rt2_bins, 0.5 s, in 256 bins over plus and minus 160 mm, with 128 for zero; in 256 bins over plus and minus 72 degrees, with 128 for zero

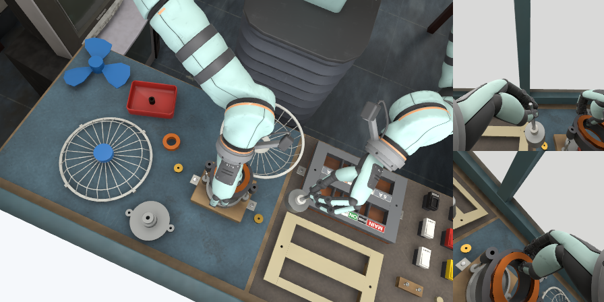R 549 -16 150, -8 0 -100, 100 -1 -8, 9, tips 13 28 104, 20 50 106, 4 50 105. L 509 134 236, 25 -65 -72, -93 -36 0, 0, tips 13 -33 104, 20 -44 105, 6 -47 105. Base. Camera 714 -15 756, -38 -5 -93, -38 92 11

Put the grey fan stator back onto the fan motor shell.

0 127 128 123 128 125 132 255 128 128 128 128 128 128 128 128 128 128 128 128 128 128 128 255 128 128 128 128 128 128 128 128 128 128 128 128
